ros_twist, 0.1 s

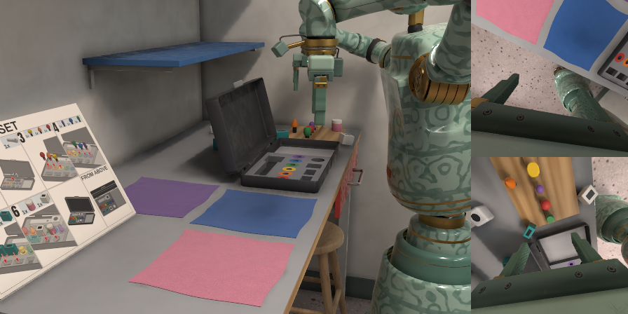R 382 -416 207, 3 8 -100, -95 31 -1, 79. L 383 376 267, 0 0 -100, 0 -100 0, 110. Base. Camera 438 1433 469, 11 -96 -27, -99 -11 -1

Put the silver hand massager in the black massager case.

right_twist: {linear: {x: 0.005, y: -0.097, z: -0.034}, angular: {x: 0.08, y: 0.09, z: -0.57}}
right_gripper: {position: 0.079}
left_twist: {linear: {x: 0.000, y: 0.000, z: 0.000}, angular: {x: 0.00, y: 0.00, z: 0.00}}
left_gripper: {position: 0.110}
cmd_vel: {linear: {x: 0.000, y: 0.000}, angular: {z: 0.00}}
